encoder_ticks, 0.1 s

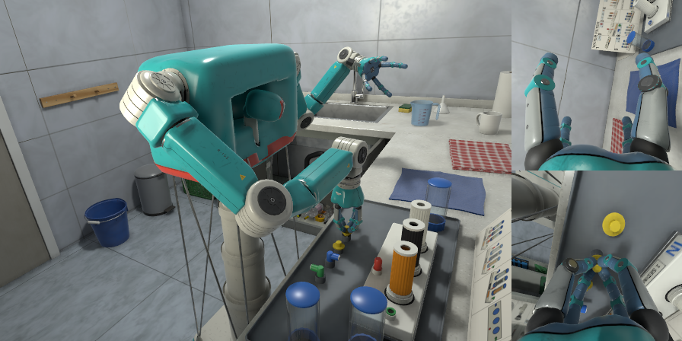R joints 50 5 -63 89 46 -99 101, 343 35 48, 1 1 -100, 93 -36 0, 9, tips 0 -10 124, 11 0 124, 0 12 124, -12 0 124. L joints -13 37 64 121 -72 84 -149, 299 500 361, 82 -52 -23, -56 -72 -41, 126, tips 0 73 123, 73 0 123, 0 -73 123, -73 0 123. Torso joints 530. Base. Camera 603 -714 566, -54 74 -40, 82 56 -7
2612,2105,1332,3061,2576,918,3202,9,0,-10,124,11,0,124,0,12,124,-12,0,124,1901,2469,2774,3430,1224,3008,349,126,0,73,123,73,0,123,0,-73,123,-73,0,123,530,0,0,2048

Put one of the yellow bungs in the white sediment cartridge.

2650,2112,1354,3090,2616,881,3222,0,0,-1,119,-1,0,117,0,-2,117,3,0,117,1901,2468,2774,3430,1223,3008,348,126,0,73,123,73,0,123,0,-73,123,-73,0,123,531,0,0,2048
